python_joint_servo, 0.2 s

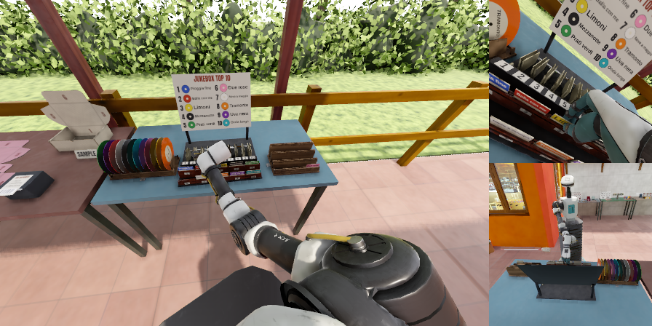R joints 36 -3 68 -20 -65 29, 648 -255 78, 8 -2 -100, 90 -43 8, 0, tips 14 39 124, 23 51 125, 7 52 125, -10 43 56, -22 41 51. Torso joints 355. Base. Head -32 43. Camera 78 -46 680, 60 -38 -70, -52 -85 2
arm.servo_j([0.637, -0.044, 1.182, -0.353, -1.127, 0.503])
arm.gripper.move(0.000)
arm.move_thumb(0.014, 0.039, 0.124)
arm.move_index(0.023, 0.051, 0.125)
arm.move_middle(0.007, 0.052, 0.125)
arm.move_ring(-0.010, 0.043, 0.056)
arm.move_little(-0.022, 0.041, 0.051)
torso.move(0.355)
base.move(0.000, 0.000, 0.000)
head.move(-0.550, 0.751)

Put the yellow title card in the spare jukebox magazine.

arm.servo_j([0.637, -0.044, 1.178, -0.353, -1.124, 0.504])
arm.move_thumb(0.013, 0.039, 0.124)
arm.move_index(0.023, 0.050, 0.125)
arm.move_middle(0.007, 0.051, 0.125)
arm.move_ring(-0.011, 0.043, 0.055)
arm.move_little(-0.021, 0.041, 0.051)
